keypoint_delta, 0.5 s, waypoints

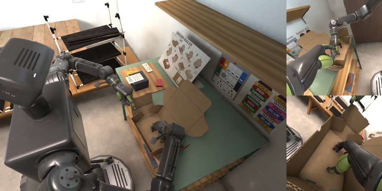R 75 814 436, 1 100 0, -47 0 89, 67, tips 15 6 125, 24 89 126, 6 87 125, -10 41 65, -21 39 58. L -99 700 562, 18 92 -34, -84 32 43, 0, tips 33 -78 94, 29 -110 121, 6 -41 64, -10 -37 58, -22 -37 54. Base. Camera 1611, -1 74 68, 100 1 0

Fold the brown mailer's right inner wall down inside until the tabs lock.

R499510501504497489500502497t500500500i500499500m500501501r500500499l500500500 L563500500500494482506498497t500500501i500501500m500500500r500500501l500500500 B500500500
